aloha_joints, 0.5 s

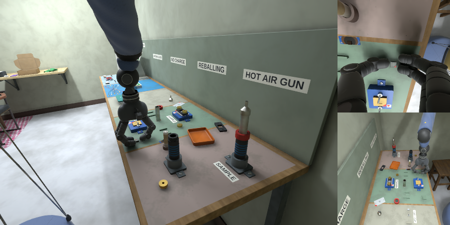R joints 94 44 -123 115 -61 -9 -17, 631 -255 4, 0 1 -100, -100 9 0, 19, tips 0 -21 159, 15 20 160, -15 20 160. Torso joints 752. Base. Camera 465 -853 383, 43 81 -39, 87 -49 -6
[1.647, 0.772, -2.139, 2.010, -1.073, -0.159, -0.301, 0.12, 0.000, -0.021, 0.159, 0.015, 0.020, 0.160, -0.015, 0.020, 0.160, 0.752, 0.000, 0.000, 0.000]

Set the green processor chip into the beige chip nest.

[1.652, 0.776, -2.134, 2.015, -1.079, -0.155, -0.277, 0.12, 0.000, -0.021, 0.159, 0.015, 0.020, 0.160, -0.015, 0.020, 0.160, 0.752, 0.000, 0.000, 0.000]
